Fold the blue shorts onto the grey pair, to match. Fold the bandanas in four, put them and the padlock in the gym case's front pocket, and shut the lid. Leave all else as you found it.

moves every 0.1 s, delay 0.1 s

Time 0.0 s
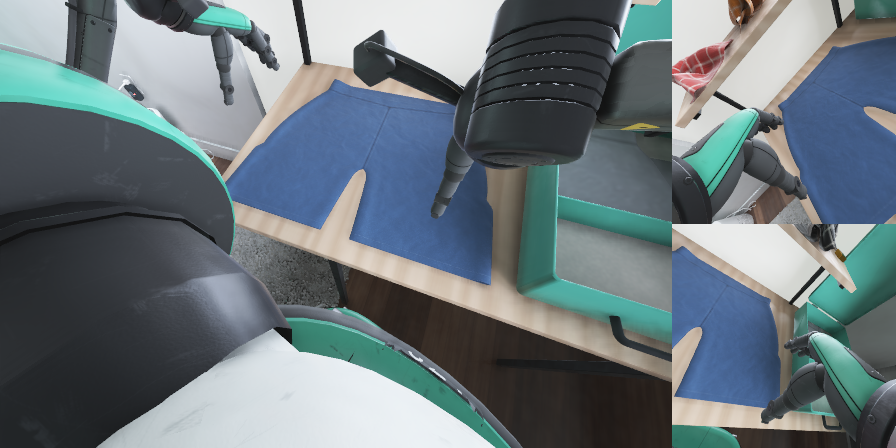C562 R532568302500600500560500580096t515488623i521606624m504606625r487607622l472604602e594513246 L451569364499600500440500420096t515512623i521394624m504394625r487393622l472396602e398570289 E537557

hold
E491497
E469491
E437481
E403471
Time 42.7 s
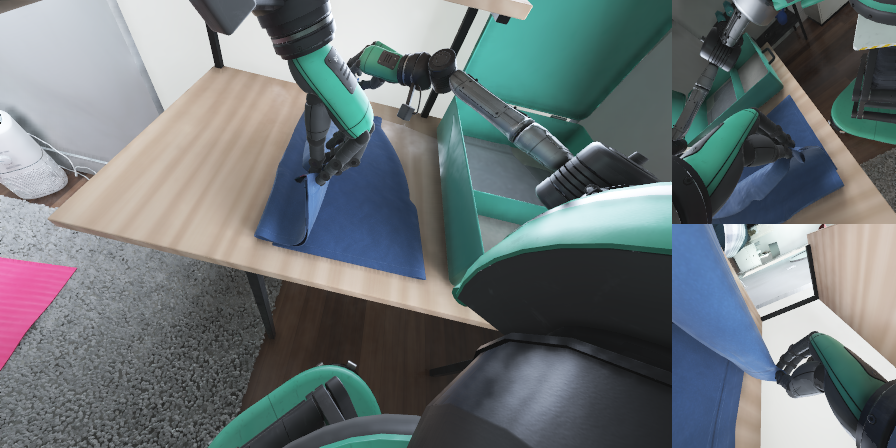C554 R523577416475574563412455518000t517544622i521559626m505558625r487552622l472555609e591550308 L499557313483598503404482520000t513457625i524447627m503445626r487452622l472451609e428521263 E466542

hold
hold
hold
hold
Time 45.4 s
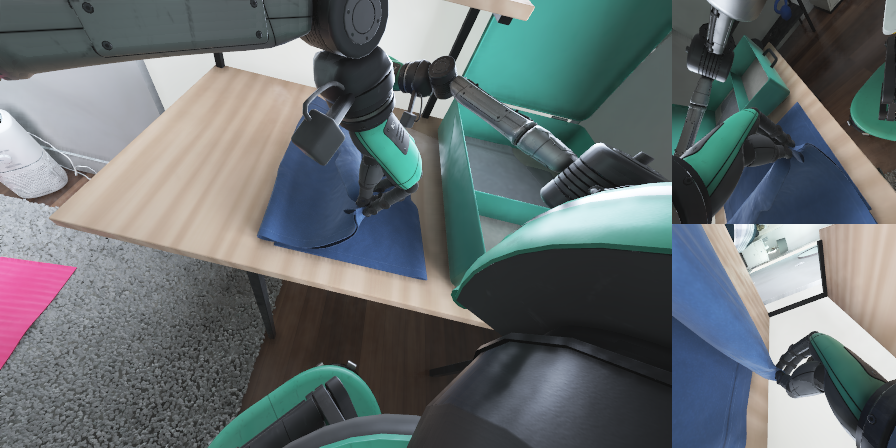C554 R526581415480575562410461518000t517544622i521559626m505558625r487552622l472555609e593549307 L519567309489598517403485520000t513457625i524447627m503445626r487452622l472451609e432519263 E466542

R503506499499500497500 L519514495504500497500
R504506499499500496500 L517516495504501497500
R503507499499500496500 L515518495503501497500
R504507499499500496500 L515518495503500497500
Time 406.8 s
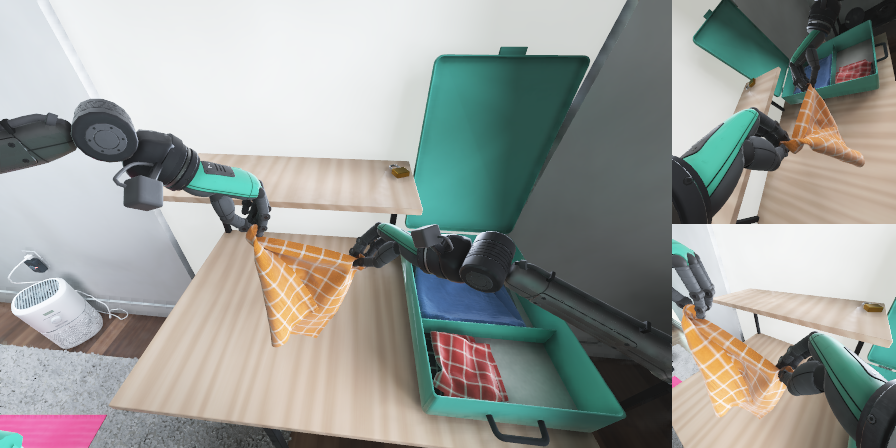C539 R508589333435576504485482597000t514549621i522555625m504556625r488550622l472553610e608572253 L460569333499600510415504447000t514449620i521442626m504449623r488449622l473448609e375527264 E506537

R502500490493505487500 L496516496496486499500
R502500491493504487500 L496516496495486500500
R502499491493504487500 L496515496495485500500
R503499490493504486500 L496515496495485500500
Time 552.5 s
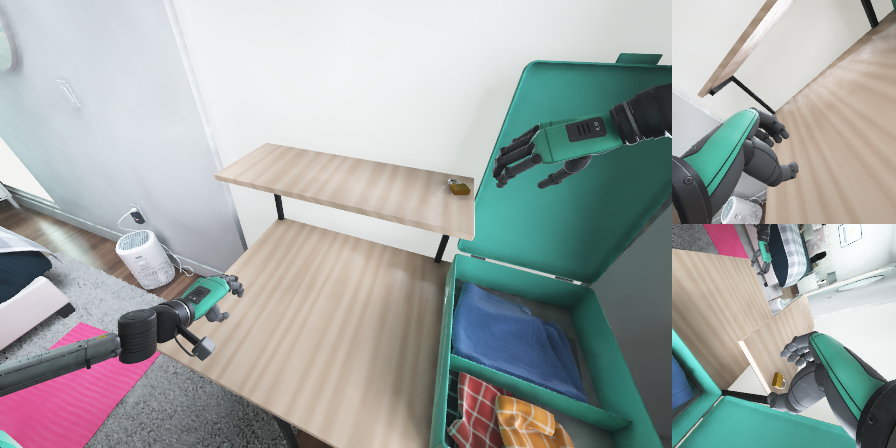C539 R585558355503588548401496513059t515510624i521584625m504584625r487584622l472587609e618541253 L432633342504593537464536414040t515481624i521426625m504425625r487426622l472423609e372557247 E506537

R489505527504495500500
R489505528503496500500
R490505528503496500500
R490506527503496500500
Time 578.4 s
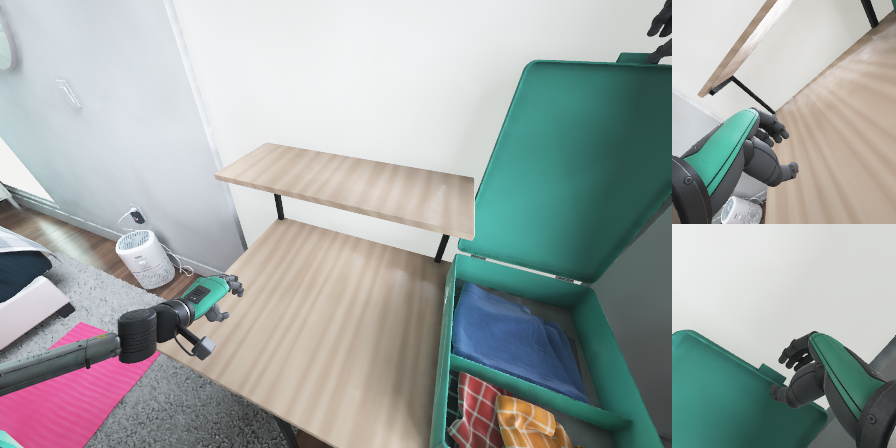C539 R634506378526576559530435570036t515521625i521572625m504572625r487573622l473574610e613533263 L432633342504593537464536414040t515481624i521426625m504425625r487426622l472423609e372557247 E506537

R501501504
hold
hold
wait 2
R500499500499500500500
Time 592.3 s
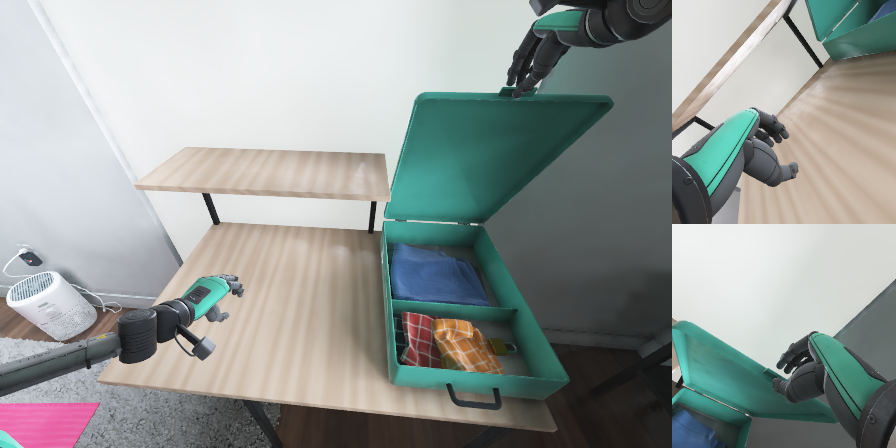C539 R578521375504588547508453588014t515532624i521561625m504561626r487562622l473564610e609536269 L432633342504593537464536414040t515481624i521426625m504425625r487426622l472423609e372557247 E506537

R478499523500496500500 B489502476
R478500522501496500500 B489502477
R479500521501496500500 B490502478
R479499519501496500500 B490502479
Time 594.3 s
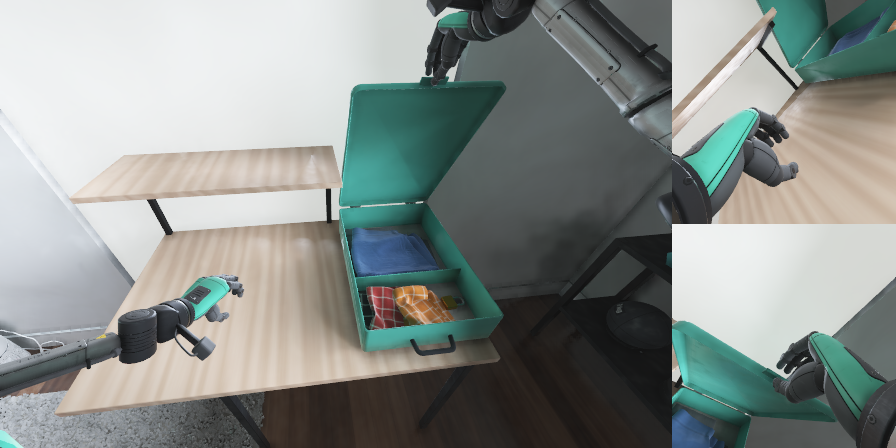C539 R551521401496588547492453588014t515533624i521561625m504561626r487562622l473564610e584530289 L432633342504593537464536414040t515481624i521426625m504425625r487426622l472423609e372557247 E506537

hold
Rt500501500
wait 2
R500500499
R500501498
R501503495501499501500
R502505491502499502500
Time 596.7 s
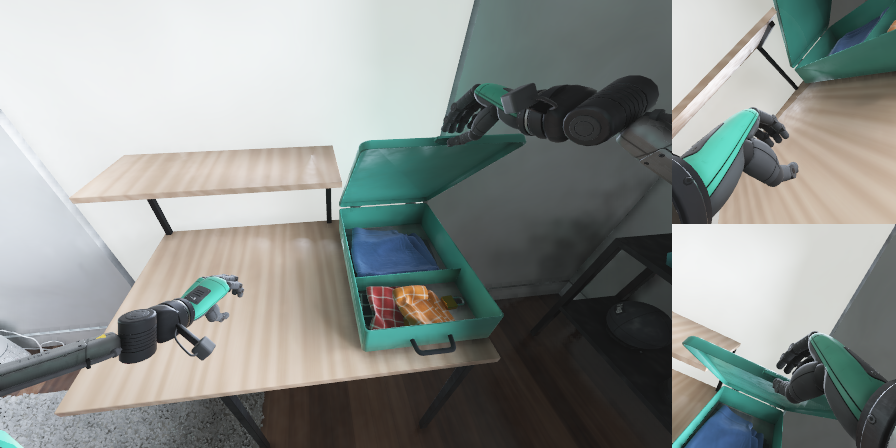C539 R554542370468578554492441581015t515531625i521561625m504561626r487562622l473564610e613551260 L432633342504593537464536414040t515481624i521426625m504425625r487426622l472423609e372557247 E506537

R503516484501497505500t500504499
R503517484501497505500
R503517484501497504500
R503517484502497504500
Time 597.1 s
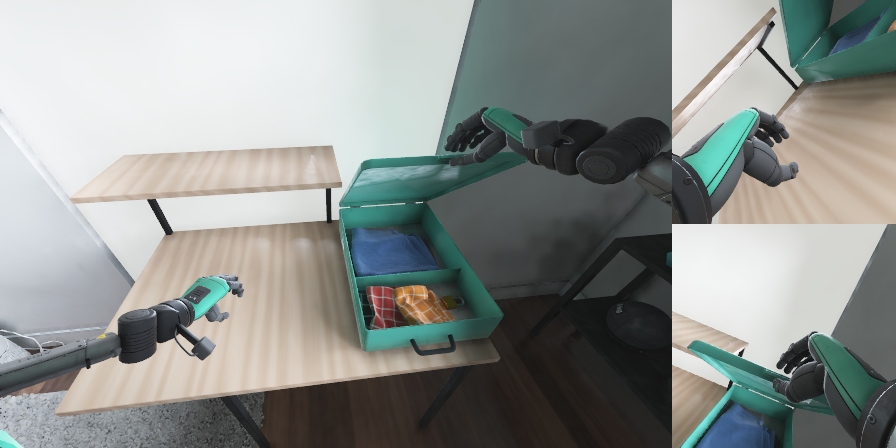C539 R555549363460575553492440579015t515532625i521561625m504561626r487562622l473564610e618553250 L432633342504593537464536414040t515481624i521426625m504425625r487426622l472423609e372557247 E506537

R503518485502498504500
R503518485501498504500t501504499
R503517486501497503500
R503516488501497503500
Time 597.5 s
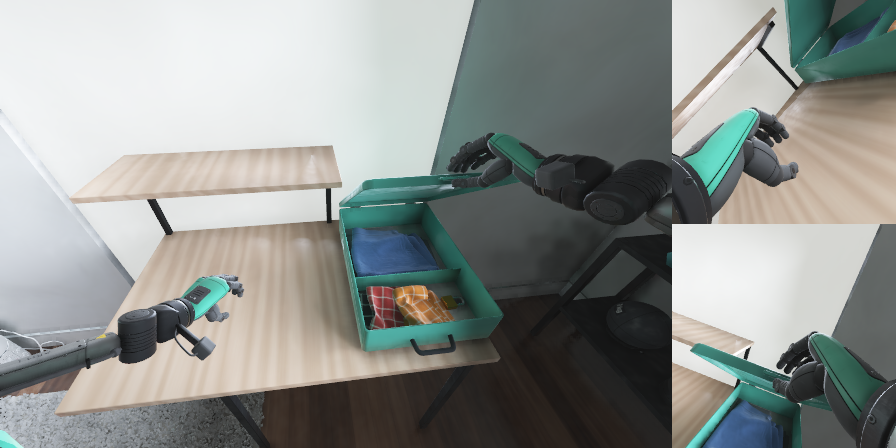C539 R556557357455572553493438578015t515532625i521561625m504561626r487562622l473564610e621552241 L432633342504593537464536414040t515481624i521426625m504425625r487426622l472423609e372557247 E506537

R502513490501498503500
R501510492501499502500t500505499
R501506495
hold
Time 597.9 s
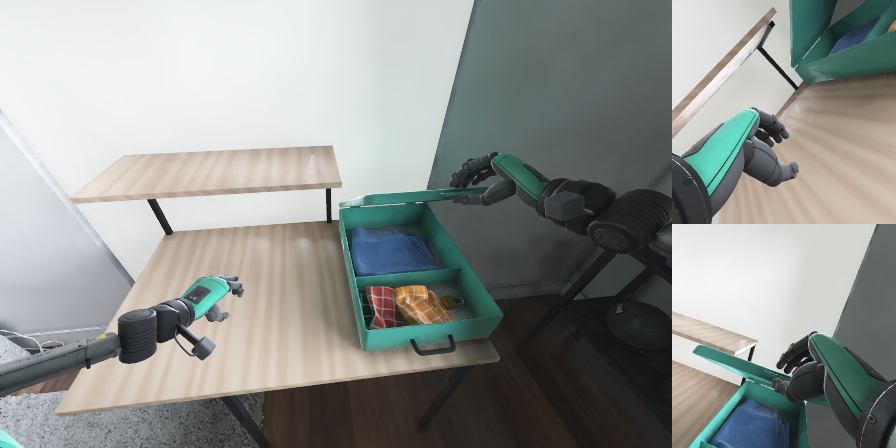C539 R556562353451569553493436577015t515531625i521561625m504561626r487562622l473564610e622551236 L432633342504593537464536414040t515481624i521426625m504425625r487426622l472423609e372557247 E506537

R500500500
hold
Rt499506498
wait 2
R501500500
R501502499501500501500r500500499
R501505497
R501508495501499501500t500505499i500501500m500501500r500501499l500501500
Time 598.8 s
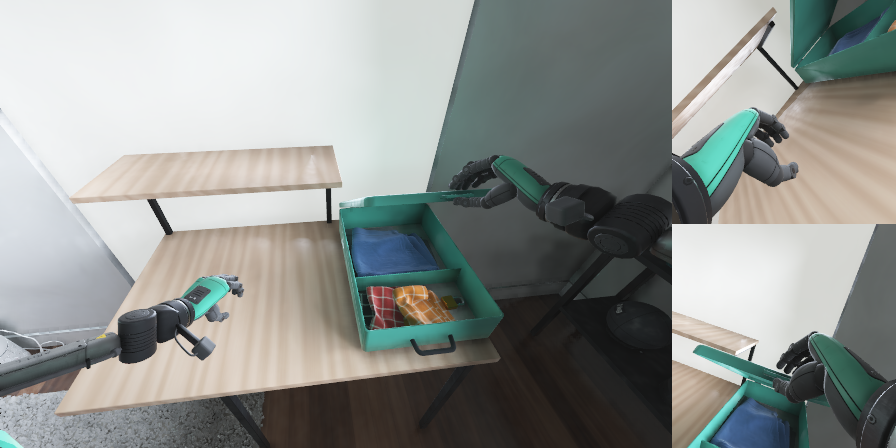C539 R556563352451569553493436576014t515532624i521561625m504561626r487562622l473564610e623551235 L432633342504593537464536414040t515481624i521426625m504425625r487426622l472423609e372557247 E506537

R502512493502499501500
R502516491502499502500t500504499i500501500r500501500
R502518490502499502500i500501500
R502519490503499502500t499503499i500501500m500501500l500501499
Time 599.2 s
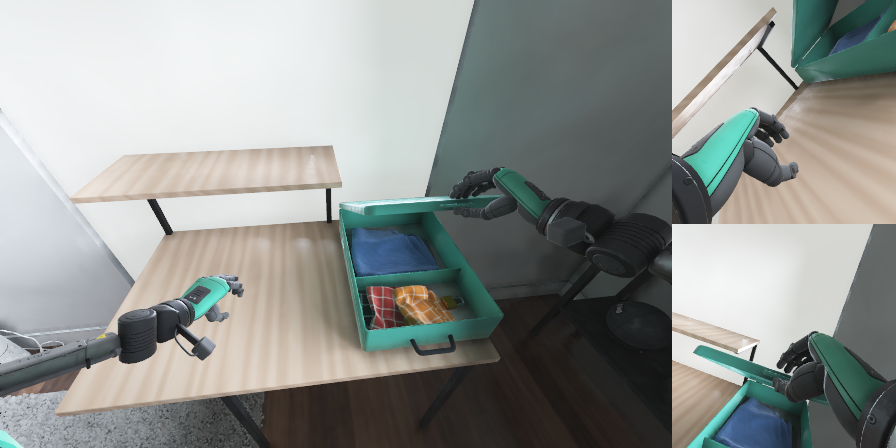C539 R557567349449567554493434574015t515532624i521562625m504562626r487563621l473565610e623552231 L432633342504593537464536414040t515481624i521426625m504425625r487426622l472423609e372557247 E506537

R502520490503499501500t499503499
R502520490502499501500t499502499i500501500r500501500
R502520490502499501500l500501500
R502520490503500501500t499502499i500501500m500501500l500501500
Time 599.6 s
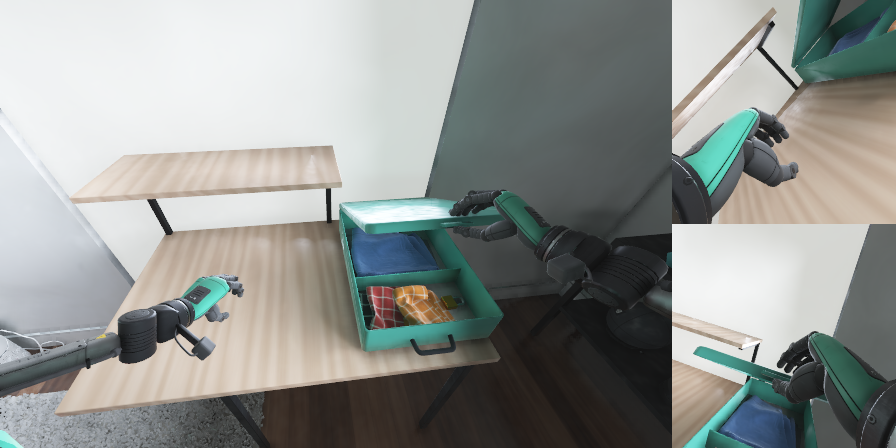C539 R557575345447564556493431572018t515530624i521563625m504563626r487564621l473565609e622557226 L432633342504593537464536414040t515481624i521426625m504425625r487426622l472423609e372557247 E506537

R502520490503500501500
R502520491503500501500i500501500r500501500l500501500
R502520492503499501500t499504498
R502521492503499501500i500501500m500501499l500501500
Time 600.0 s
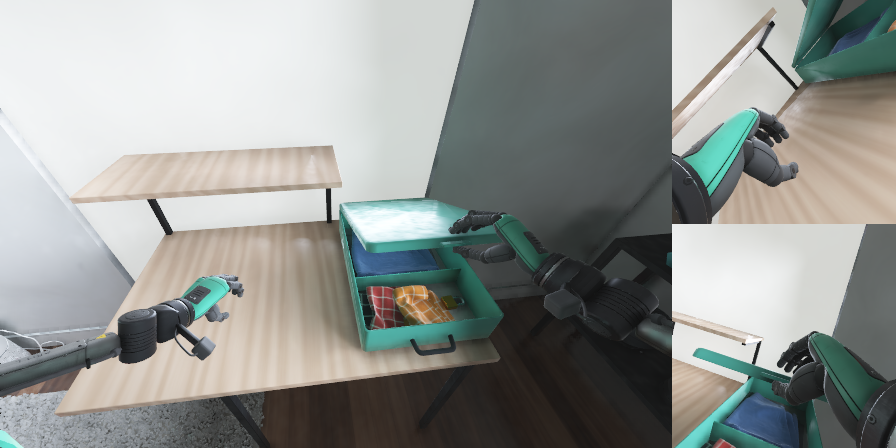C539 R557583341446561558493428569021t515528625i521564625m504564626r487565621l473566609e619564221 L432633342504593537464536414040t515481624i521426625m504425625r487426622l472423609e372557247 E506537

R501521492503499501500
R501520492503500501500m500501500
R501520493503500501500t499505499
R501521493503500501500
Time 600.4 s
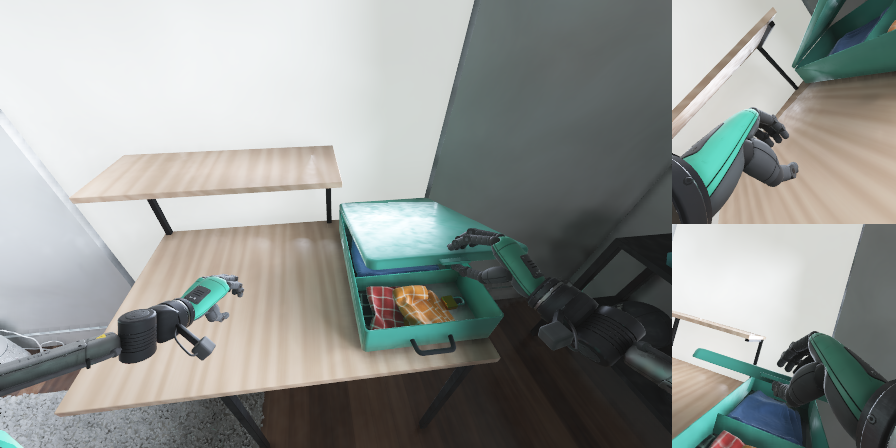C539 R558592338444557560494425566023t515527624i521565626m504565625r487565621l473567609e617568217 L432633342504593537464536414040t515481624i521426625m504425625r487426622l472423609e372557247 E506537

R501521493503499501500t499506499
R501521494504499500500i500501500r500501500l500501500
R501521495504500500500
R500522494503500501500
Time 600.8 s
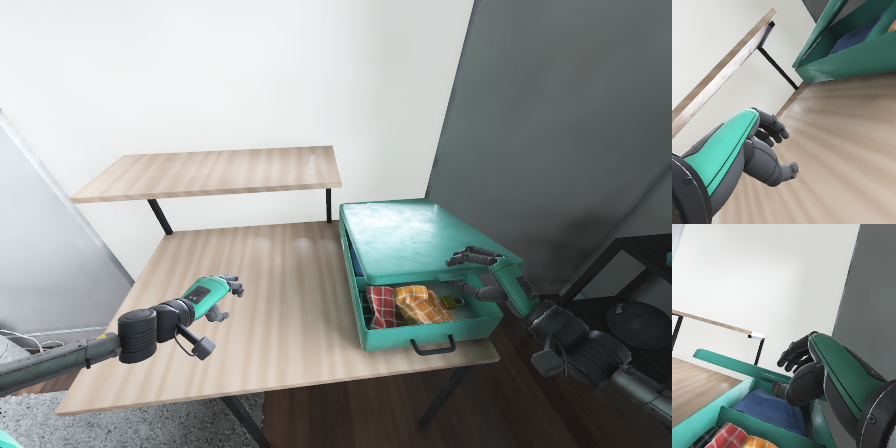C539 R558600335443554562494422562023t515527624i521565626m504565625r487565621l473568609e614573215 L432633342504593537464536414040t515481624i521426625m504425625r487426622l472423609e372557247 E506537

R500521495503500501500t500506500
R500521495504500500500
R499521496504500500500
R499521496504500501500
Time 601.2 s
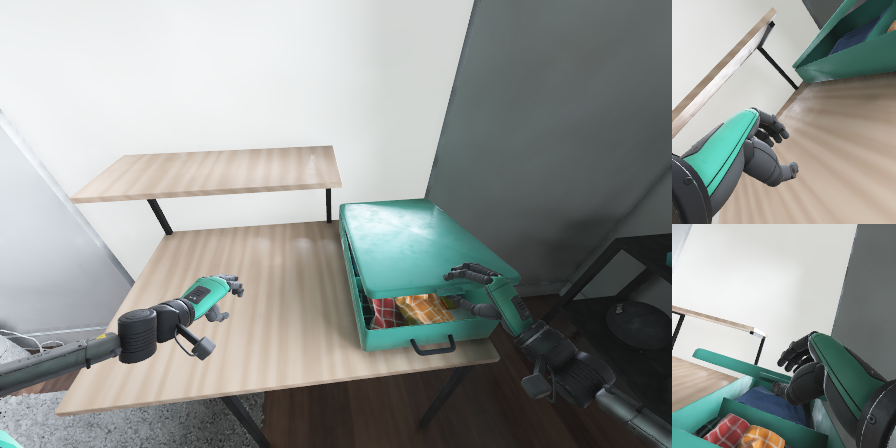C539 R558609333443550565494419558023t514527625i521566626m504565625r487566621l473568609e611577214 L431633342504593537464536414040t515481624i521426625m504425625r487426622l472423609e372557247 E506537

R499520497504500501500
R499519497504500500500
R499515498504500500500t502505499
R499511499t502505498
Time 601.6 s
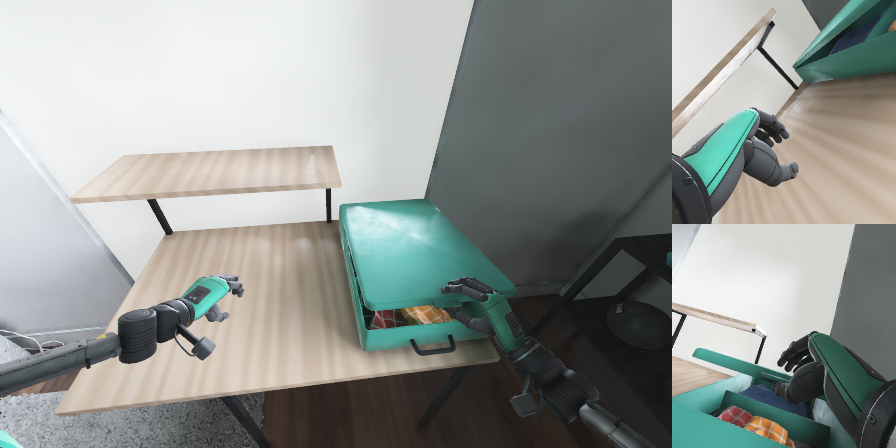C539 R559618331443546568495416553023t514528625i521566626m504565625r487566621l473568609e607582214 L431633342504593537464536414040t515481624i521426625m504425625r487426622l472423609e372557247 E506537

R499506500
R499503500501500500500
hold
hold
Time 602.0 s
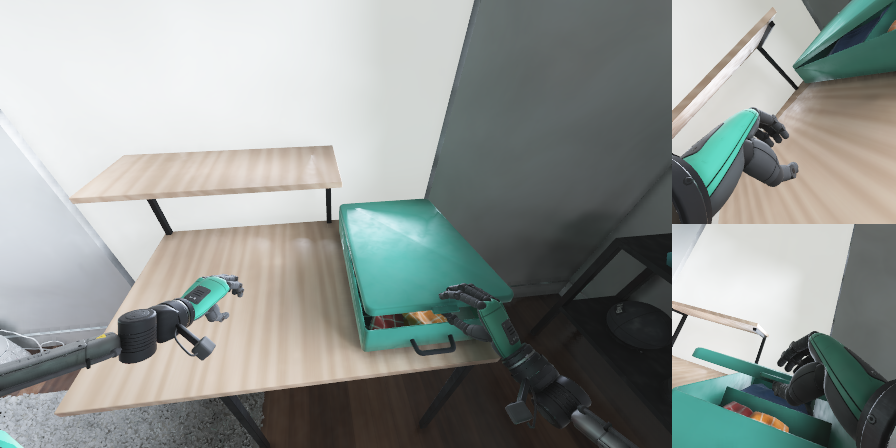C539 R559621331443544569495414551023t514528624i521566626m504565625r487566621l473568609e605585215 L431633342504593537464536414040t515481624i521426625m504425625r487426622l472423609e372557246 E506537

Rt502506499
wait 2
Rt503506499
Rm500501500
R499501500
R499502500t503505499r500501500
R499503499501500500500
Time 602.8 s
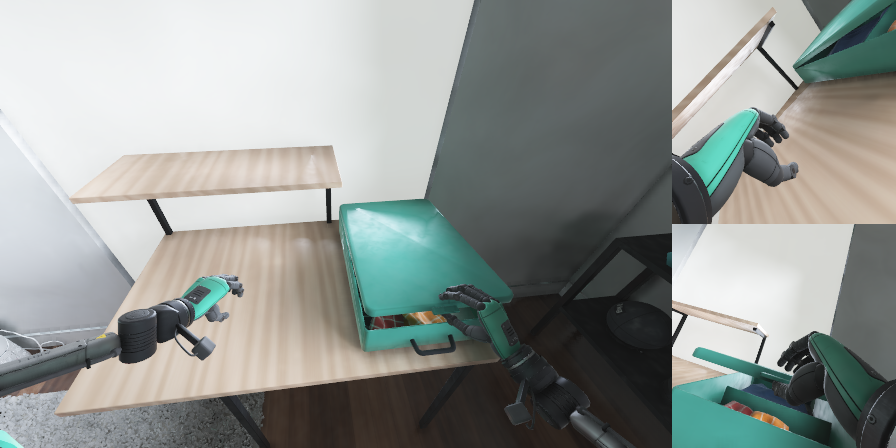C539 R559622331443544569495414551023t515528624i521566626m504566625r487566621l473568609e605585215 L431633342504593537464536414040t515481624i521426625m504425625r487426622l472423609e372557247 E506537

R499504499i500501500l500501500
R499505499
R500505499501500500500t503504500m500501500
R500505499
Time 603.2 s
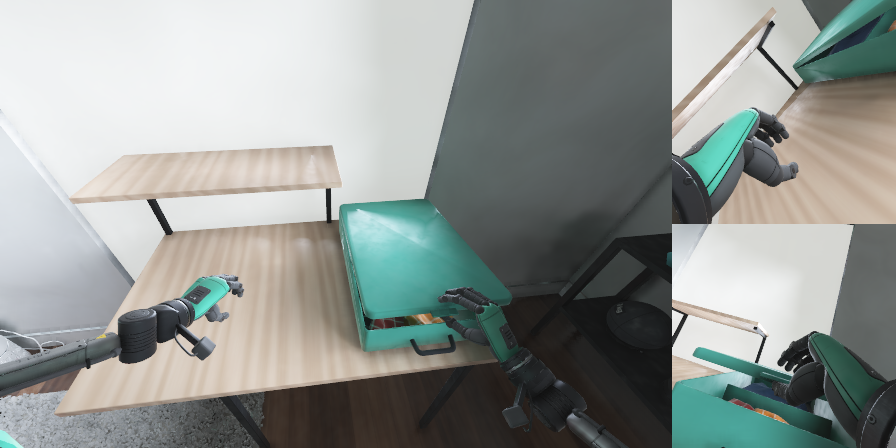C539 R559624330443544569495414550024t515528624i521567626m504566625r487567621l473569609e604586215 L431633342504593537464536414040t515481624i521426625m504425625r487426622l472423609e372557246 E506537

R499505499501500501500t503503500r500501500l500501500
R499505499
R499505499501500500500i500501500
R499505499
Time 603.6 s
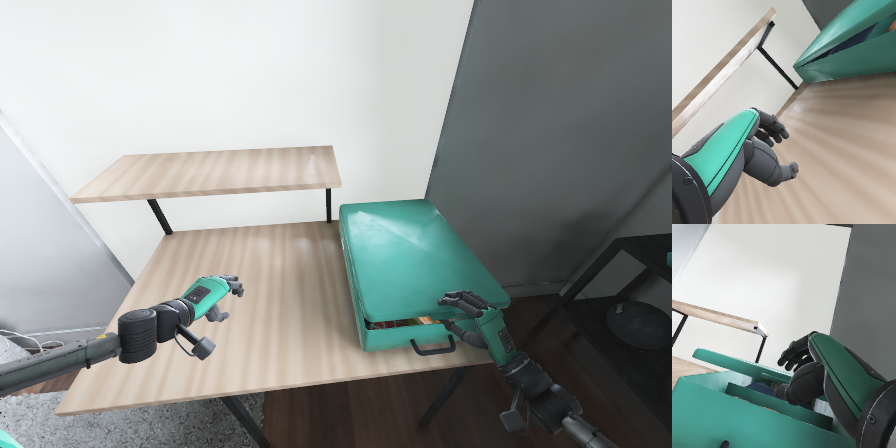C539 R559627330442542570496413549026t515527625i521567626m504567626r487568621l473570609e603587216 L431633342504593537464536414040t515481624i521426625m504425625r487426622l472423609e372557246 E506537

R499505499501500500500t503503499i500501500m500501500r500501500l500501500
R500505499
R500505499501500500500t503502499i500501500m500501500
R499505498501500500500
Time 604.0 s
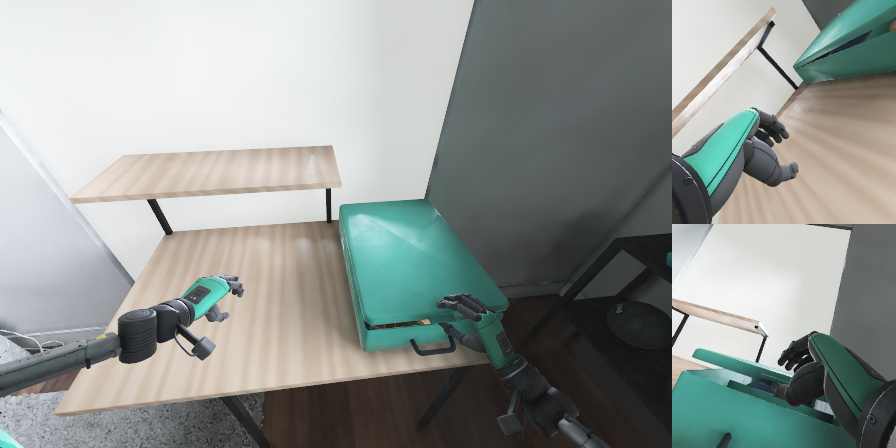C539 R559629330442541571495412547028t515525625i521568626m504568626r487569621l473570609e602589216 L431633342504593537464536414040t515481624i521426625m504425625r487426622l472423609e372557246 E506537

R499505498501500500500t503502499i500501500m500501500r500501500l500501500
R500505498501500500500
R500505499501500500500t503502499i500502500m500502500r500502500l500502500
R500505499i500501500
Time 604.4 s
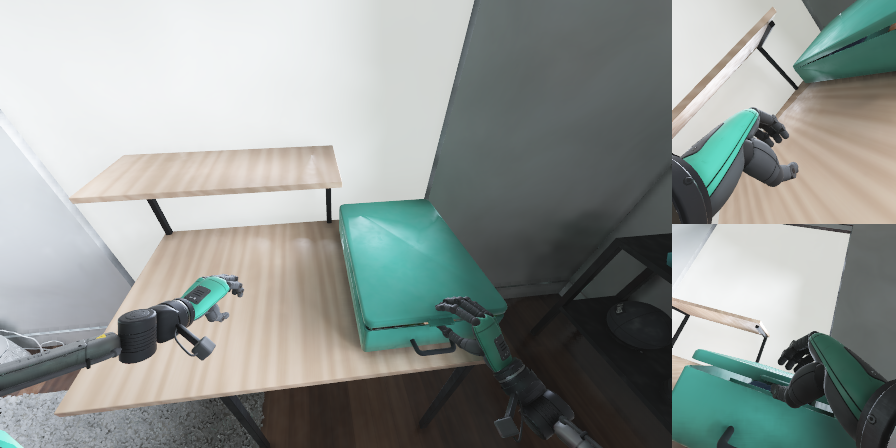C539 R559632329442540571495411546031t515523624i521569626m504569626r487570621l473571609e600590217 L431633342504593537464536414040t515481624i521426625m504425625r487426622l472423609e372557246 E506537

R500505499501500501500t502502499i500502500m500502500r500502500l500502500
R500506498
R500505499501501500500t502502500i500502500m500502500r500502500l500502500
R500504499
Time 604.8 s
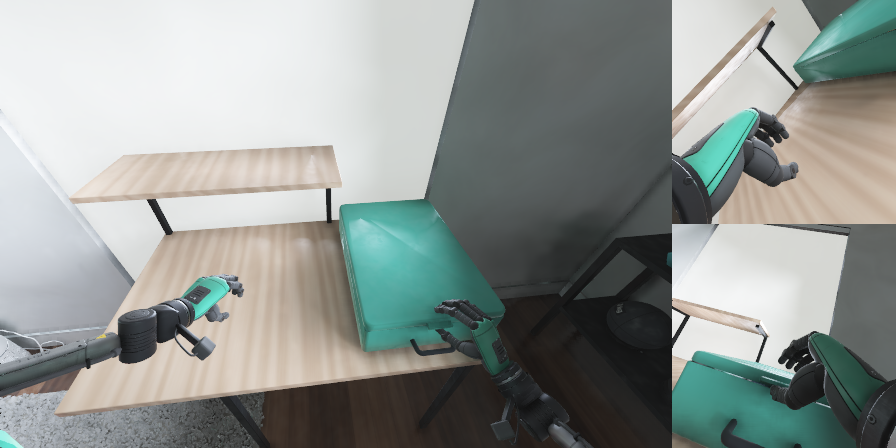C539 R559634329442538572496411545035t515521624i521571626m504571626r487572621l473573609e599592218 L431633342504593537464536414040t515481624i521426625m504425625r487426622l472423609e372557246 E506537

R500504499t502501500i500502500m500502500r500502500l500502500
R500504500
R500504500500500500500t500499500
R500503500t498498500
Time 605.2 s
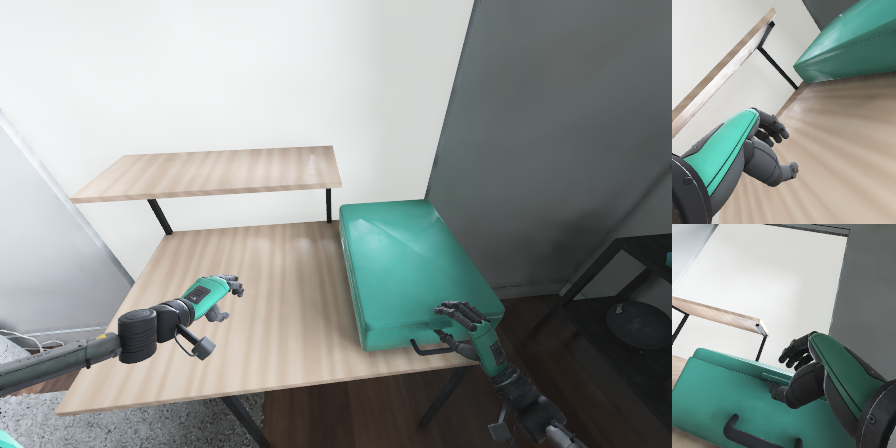C539 R559636329443538573496410544036t517522624i521573626m504573626r487574621l473575609e598593219 L432633342504593537464536414040t515481624i521426625m504425625r487426622l472423609e372557247 E506537

hold
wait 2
R501500499
R501500498t500498501i500501500m500501500r500501500l500502500
R503499494
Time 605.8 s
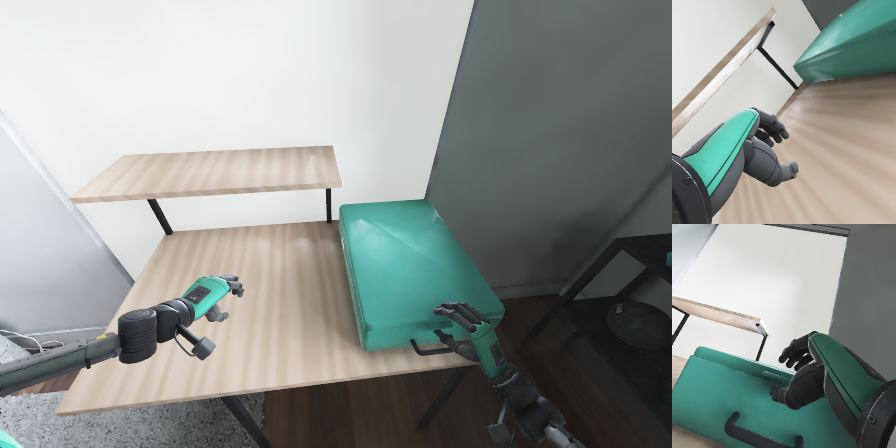C539 R559636329443538573496410544038t515521624i521573626m504573626r487574621l473575609e597593219 L432633342504593537464536414040t515481624i521426625m504425625r487426622l472423609e372557247 E506537

R505498490t500498500i500502500m500502500r500502500l500503500
R508498486t500498500i500502500m500502500
R510498483t500499500
R510496481501499500500t500497500i500503500m500503500r500503500l500503500
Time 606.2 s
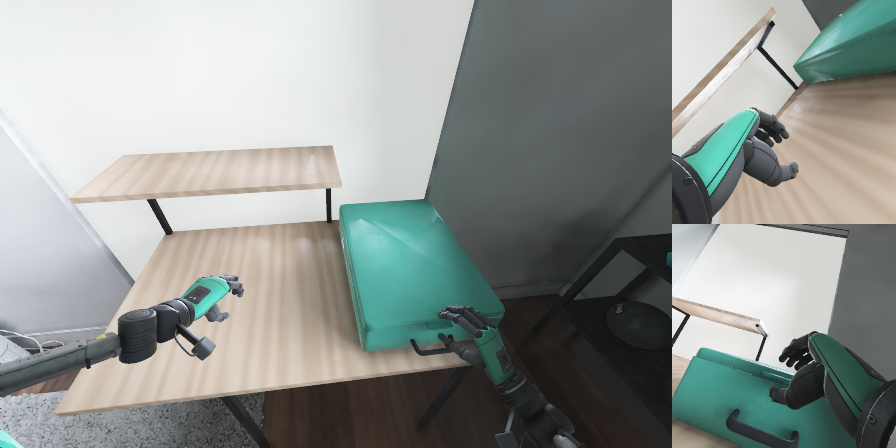C539 R561636325443538573496410544042t515518625i521575626m504575626r487576621l473578609e599591216 L432633342504593537464536414040t515481624i521426625m504425625r487426622l472423609e372557246 E506537

R510495482t500498500i500502500m500502500r500502500l500501500
R510494483t500495500i500505500m500505500r500505500l500503500
R510493484500500500500t500499500i500501500m500501500r500502500l500501500
R510493485t500494500i500506500m500506500r500506500l500504501
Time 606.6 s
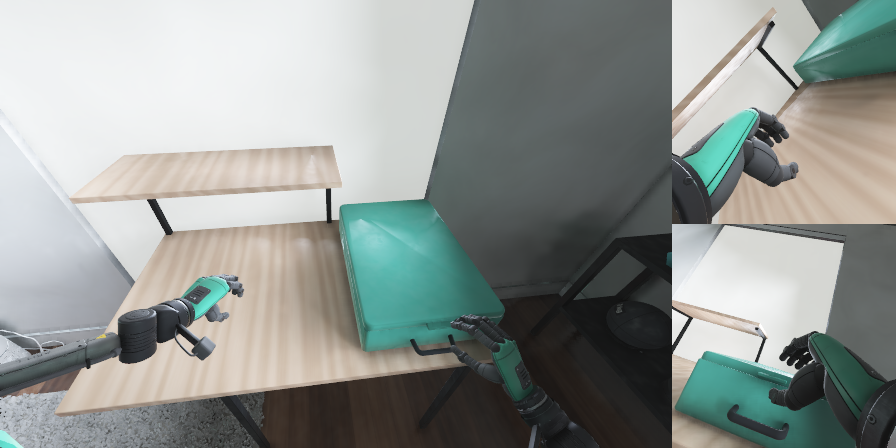C539 R565634318442538572496410543048t515515625i521578626m504579626r487579621l473580609e602587211 L432633342504593537464536414040t515481624i521426625m504425625r487426622l472423609e372557247 E506537

R510493485t500498500i500502500m500501500r500502500l500502500
R510493485t500493500i500507500m500507500r500506500l500507500
R510493485t500498500i500502500m500502500r500502500l500503500
R509492486t500493500i500506500m500507500r501507500l501503500e504490488
